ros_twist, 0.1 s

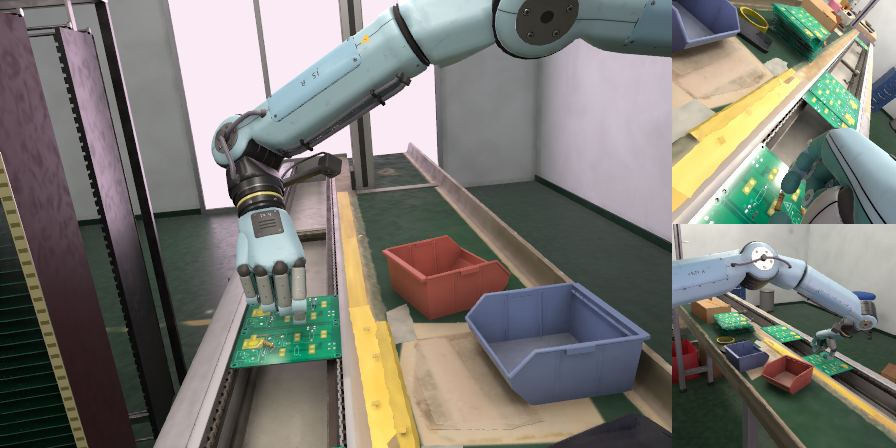R 698 474 19, -11 3 -99, -83 55 11, 9, tips 17 29 106, 18 62 108, 6 45 65, -10 42 58, -21 41 53. Camera 272 809 302, 68 -67 -30, -72 -69 -10

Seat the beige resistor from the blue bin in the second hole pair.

twist: {linear: {x: -0.024, y: -0.003, z: -0.001}, angular: {x: -0.47, y: 0.11, z: -0.30}}
gripper: {position: 0.005}
thumb: {thumb_x: 0.000, thumb_y: 0.000, thumb_z: 0.000}
index: {index_x: 0.000, index_y: 0.000, index_z: 0.000}
middle: {middle_x: 0.000, middle_y: 0.000, middle_z: 0.000}
ring: {ring_x: 0.000, ring_y: 0.000, ring_z: 0.000}
little: {little_x: 0.000, little_y: 0.000, little_z: 0.000}
